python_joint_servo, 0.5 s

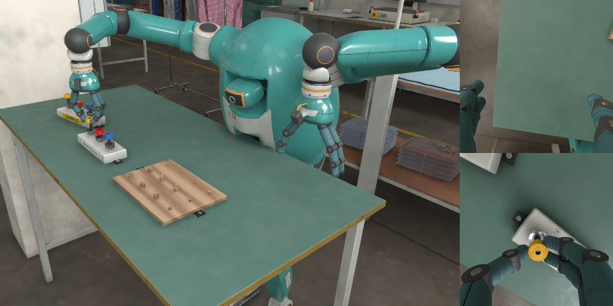R joints 96 86 -73 103 99 -85 -84, 489 -340 85, 1 1 -100, -55 84 0, 16, tips 0 -17 145, 12 16 146, -12 16 146. L joints 86 111 -56 128 -70 87 -48, 352 361 140, 0 0 -100, 0 -100 0, 126, tips 0 75 145, 12 -74 147, -12 -74 147. Torso joints 428. Camera 1068 763 531, -67 -60 -43, -67 74 2
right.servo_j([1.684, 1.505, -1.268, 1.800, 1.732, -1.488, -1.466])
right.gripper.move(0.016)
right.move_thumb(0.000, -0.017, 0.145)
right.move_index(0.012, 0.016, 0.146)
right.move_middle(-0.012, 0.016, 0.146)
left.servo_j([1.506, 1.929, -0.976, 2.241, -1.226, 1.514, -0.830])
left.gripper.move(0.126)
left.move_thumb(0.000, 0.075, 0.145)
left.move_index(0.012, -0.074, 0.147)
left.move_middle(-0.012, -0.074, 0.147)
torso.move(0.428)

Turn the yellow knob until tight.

right.servo_j([1.699, 1.510, -1.289, 1.809, 1.736, -1.483, -0.350])
right.gripper.move(0.001)
right.move_thumb(0.000, -0.005, 0.140)
right.move_index(0.012, 0.007, 0.143)
right.move_middle(-0.012, 0.008, 0.143)
left.servo_j([1.505, 1.929, -0.977, 2.242, -1.226, 1.513, -0.831])
